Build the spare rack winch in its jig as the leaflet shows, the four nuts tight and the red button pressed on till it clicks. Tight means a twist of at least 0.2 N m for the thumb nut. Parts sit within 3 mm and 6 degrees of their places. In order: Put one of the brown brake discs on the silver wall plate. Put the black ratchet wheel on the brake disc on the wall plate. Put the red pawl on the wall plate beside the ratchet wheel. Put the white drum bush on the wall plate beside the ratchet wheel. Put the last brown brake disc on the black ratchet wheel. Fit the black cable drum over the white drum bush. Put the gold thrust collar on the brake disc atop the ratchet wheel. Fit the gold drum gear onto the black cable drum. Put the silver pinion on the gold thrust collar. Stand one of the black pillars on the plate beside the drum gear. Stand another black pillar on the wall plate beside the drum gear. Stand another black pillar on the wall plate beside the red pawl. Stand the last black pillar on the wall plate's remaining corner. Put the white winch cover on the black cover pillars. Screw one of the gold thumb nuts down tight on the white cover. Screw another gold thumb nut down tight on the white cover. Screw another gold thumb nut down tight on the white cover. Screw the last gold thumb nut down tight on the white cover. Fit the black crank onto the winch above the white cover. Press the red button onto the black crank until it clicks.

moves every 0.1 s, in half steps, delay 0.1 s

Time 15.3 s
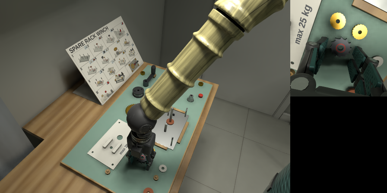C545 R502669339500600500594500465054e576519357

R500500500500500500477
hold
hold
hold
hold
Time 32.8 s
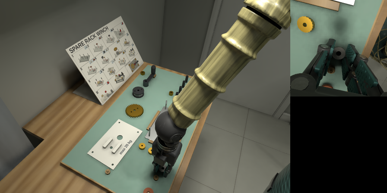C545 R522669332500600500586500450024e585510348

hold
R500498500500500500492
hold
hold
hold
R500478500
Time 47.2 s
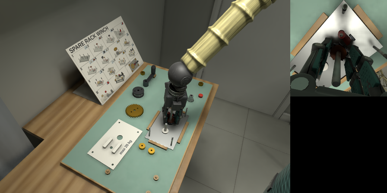C545 R533665386497600500600503503039e615520406

hold
hold
R501478498
R501454498
R500428500501500498500e546480500
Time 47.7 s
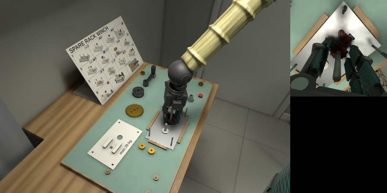C545 R533663386498600500600502503039e616520405

R498414504500502496505e550480500
R490416513500506496500e543482496
R478428526499514497516e526488496
R460462548499526497500e492502499
R443496567501536498511e462514503
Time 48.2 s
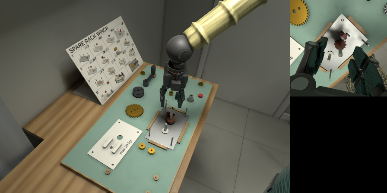C545 R529641390499600500600501495057e627515404

R436516575500540500500e448522506
R437520577500540500506e444526504
R440524575502540501500e442528504
R438528574502540501505e442532504
R441530573502540501500e441534505
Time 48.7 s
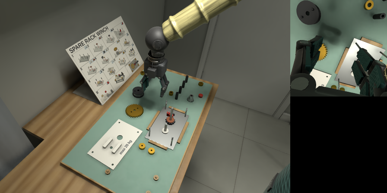C545 R512645411501600499591499458076e613521406

R441528573502538501505e443538506
R444528570501536503500e446538505
R451528560501532503500e450538505
R466528540502522501500e464530504
R482528521502512501500e475520502
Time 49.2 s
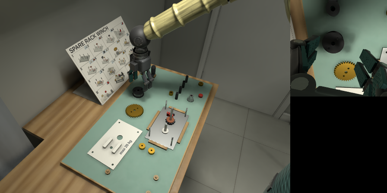C545 R498652428501600499574499432083e598532408

R494516508e489508500
R497504501e498500499
Re501498498
R501500498502500501500
hold
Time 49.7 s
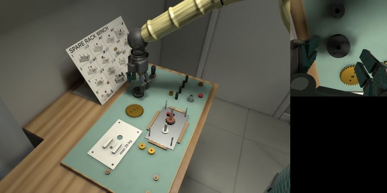C545 R496656431500600500570499428083e594535408

R500502500500500500486
R499518502
R501538503
R502548501e487522510
R501548498e486522512
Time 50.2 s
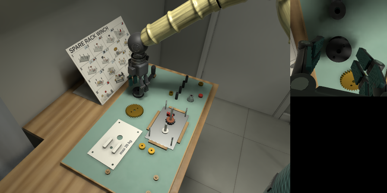C545 R496661431500600500570500428069e593537409

R500538500e488518508
R500524500e492512503
R501512498e497506501
hold
hold
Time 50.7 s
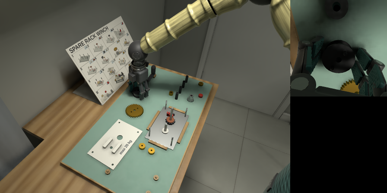C545 R496670431500600500570500428069e590541410

R500500500500500500476
hold
hold
hold
hold
